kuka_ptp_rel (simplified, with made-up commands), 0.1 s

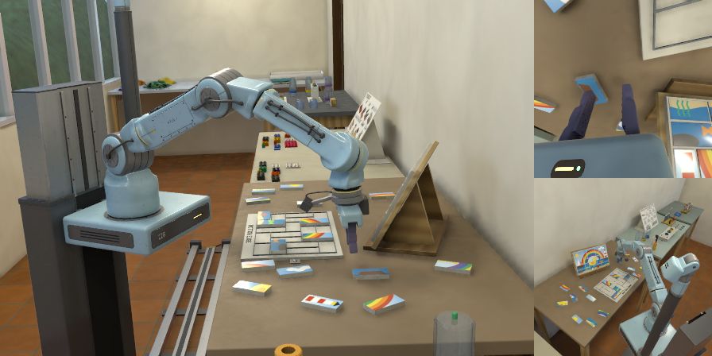R joints 14 59 11 61 -28 68 -47, 732 -94 59, 6 3 -100, -42 91 0, 41. Torso joints 539. Base. Camera 1148 -1311 532, -44 86 -25, 90 44 -4

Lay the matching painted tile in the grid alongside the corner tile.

PTP_REL {A1 0.33, A2 2.64, A3 -0.08, A4 -5.32, A5 -0.52, A6 2.89, A7 -2.39}
